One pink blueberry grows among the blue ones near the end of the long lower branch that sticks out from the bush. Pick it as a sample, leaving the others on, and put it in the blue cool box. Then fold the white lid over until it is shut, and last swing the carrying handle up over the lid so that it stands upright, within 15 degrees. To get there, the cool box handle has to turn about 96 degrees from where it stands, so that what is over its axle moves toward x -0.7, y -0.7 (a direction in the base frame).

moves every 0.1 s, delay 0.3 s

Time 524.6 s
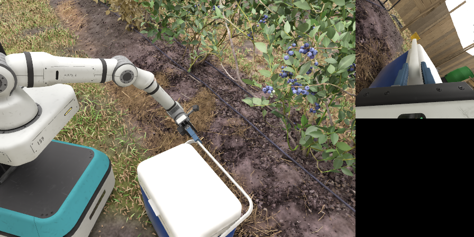C540 R521691440544506410455415473028e445619462

R473478484525514488500
R472481484527513488500
R470485483527511489500
R470487483528510490500
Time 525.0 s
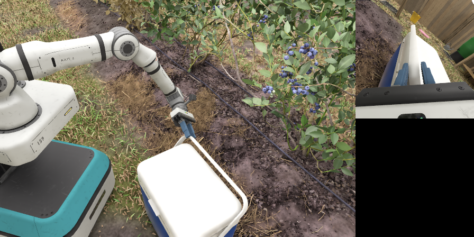C540 R512680435530527408434436460028e449591462

R470490482528508490500
R472492483527507490500
R474495485525505492500
R478497488521503494500
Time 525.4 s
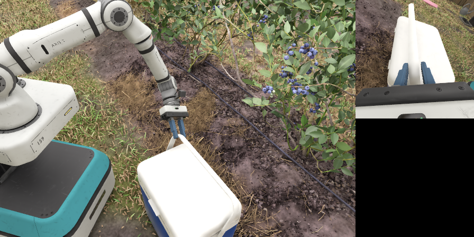C540 R500675428524556421420465451028e448563456

R482498490517502495500
R486499492513501495500
R489500494510500496500
R492500496506500498500
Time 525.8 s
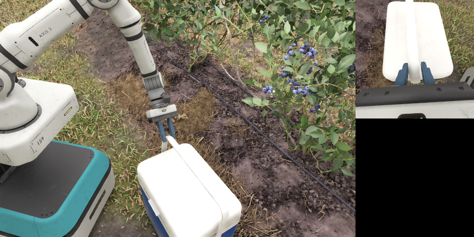C540 R490673422527577442415491448028e444542445

hold
hold
hold
R500500500500500500526
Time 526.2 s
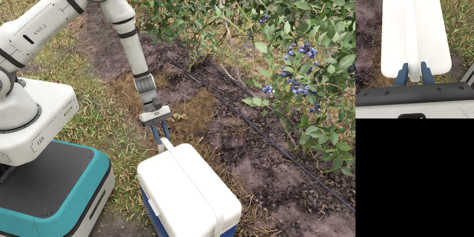C540 R486672420531582451415501448028e442536440

hold
hold
hold
hold
hold
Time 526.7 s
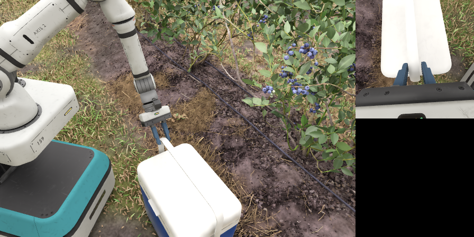C540 R486673420531582452414501448034e442536439

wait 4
R498496502
R496491505
R494482510
R492475514
